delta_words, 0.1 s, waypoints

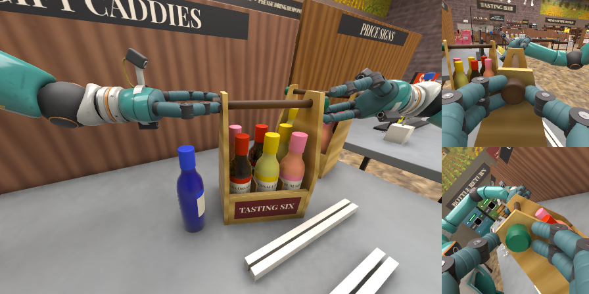R 206 44 298, -99 0 -11, -7 72 69, 36, tips 0 -27 145, 12 26 147, -12 26 147. L -16 48 275, 99 2 11, 11 0 -99, 17, tips 0 17 144, 12 -17 145, -12 -17 146. Base. Head -11 26. Camera 293, 0 43 90, 100 0 0

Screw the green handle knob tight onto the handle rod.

R right 0 tipaway 38 tipleft 4 open 1t500500500i500500500m500500500 L right 1 close 14t500473486i500521491m500524488 B500500500 E501500
